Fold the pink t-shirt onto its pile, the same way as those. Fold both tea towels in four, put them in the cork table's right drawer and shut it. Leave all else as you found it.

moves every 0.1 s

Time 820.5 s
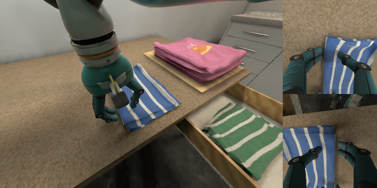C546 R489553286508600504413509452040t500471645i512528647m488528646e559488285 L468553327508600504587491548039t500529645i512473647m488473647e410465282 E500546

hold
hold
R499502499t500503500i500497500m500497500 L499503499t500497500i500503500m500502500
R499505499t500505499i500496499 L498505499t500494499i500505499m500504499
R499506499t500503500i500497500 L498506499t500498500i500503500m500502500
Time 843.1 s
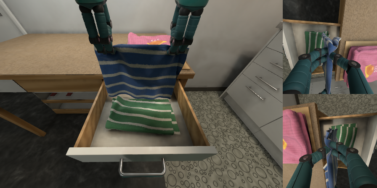C546 R524525318500598519501519402000t500493644i512506647m488510646e594467282 L478525318499598518499482598000t500505643i512490646m488489645e413443281 E500546

R500515512502500500500 L500513511503500500500
R500512514503500500500 L500510514503500500500
R500510516503500500500 L500508516503500499500
R500508516504500500500 L499507518504500499500
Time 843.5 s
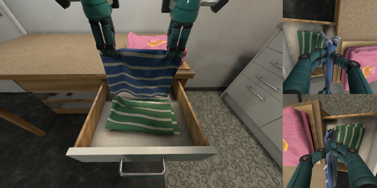C546 R524531324500597523501523403000t500493644i512506647m488509646e593470282 L478530324500597523499477597000t500505643i512490646m488489646e414446283 E500546

R500507516504500500500 L499508518504500500500e506503503
R501506515504500500500 L500508516504500500500
R501506514504500500500 L500507515504500500500
R500505509503500500500 L500509510503500500500
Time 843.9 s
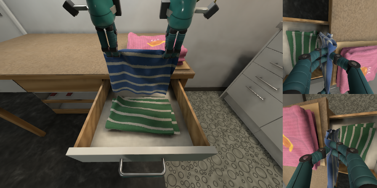C546 R524533331500596528501528404000t500493644i512506647m488509646e591472283 L478533331500596528499472596000t500506643i512490646m488489646e416448284 E500546

R500506504 L500512504
R500506502501500500500 L500513501501500500500
R500506501 L500513500
L500508500
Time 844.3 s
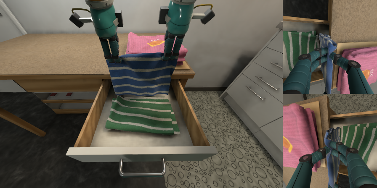C546 R524536332500596529501529404000t500493644i512506647m488510646e591473283 L478539332500596529499471596000t500505643i512490646m488489645e417452285 E500546

hold
hold
hold
hold
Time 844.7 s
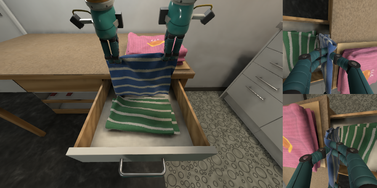C546 R524536332500596529501529404000t500493644i512506647m488510646e591473283 L478539332500596529499471596000t500505643i512490646m488489645e417452285 E500546

R500500500
hold
hold
hold
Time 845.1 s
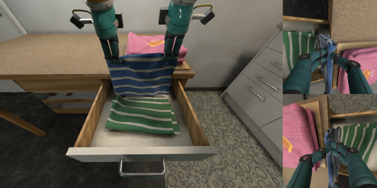C546 R524536332500596529501529404000t500493644i512506647m488510646e591473283 L478539332500596529499471596000t500506643i512490646m488489645e417452285 E500546

hold
hold
hold
hold
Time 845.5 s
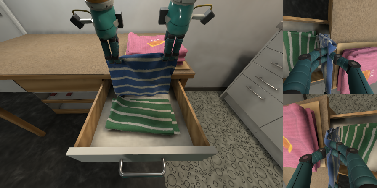C546 R524536332500596529501529404000t500493644i512506647m488509646e591473283 L478539332500596529499471596000t500506643i512490646m488489645e417452285 E500546

R500506499501499500500 L499505499501500500500
R500511497502499500500 L499509498502500500500
R499512494502500500500 L499510495502500500500
R500509493502500500500 L500508492502500500500
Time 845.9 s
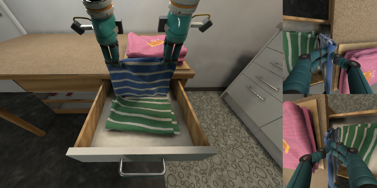C546 R523540330500595532501532405000t500493644i512506647m488509646e591475282 L478542330500595532499468595000t500506643i512490646m488489645e417453285 E500546

R500508491503500500500 L500508490503500500500
R501508489503500500500 L500507490503500500500
R501508488503500500500 L500506489503500500500
R500507488 L500505488503500500500
